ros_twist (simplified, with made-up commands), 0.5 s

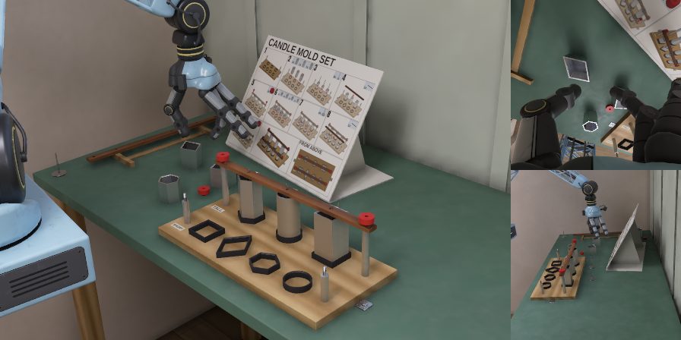R 637 362 106, 2 -2 -100, 57 -82 3, 51, tips 0 -39 175, 30 125 157, 0 36 178, -30 124 157. Base. Camera -111 -983 719, 50 75 -43, 82 -57 -5

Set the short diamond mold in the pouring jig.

twist: {linear: {x: 0.003, y: 0.077, z: -0.021}, angular: {x: 0.00, y: -0.01, z: 0.26}}
gripper: {position: 0.051}
thumb: {thumb_x: 0.000, thumb_y: 0.000, thumb_z: 0.000}
index: {index_x: 0.000, index_y: 0.000, index_z: 0.000}
middle: {middle_x: 0.000, middle_y: 0.000, middle_z: 0.000}
ring: {ring_x: 0.000, ring_y: 0.000, ring_z: 0.000}
cmd_vel: {linear: {x: 0.000, y: 0.000}, angular: {z: 0.000}}
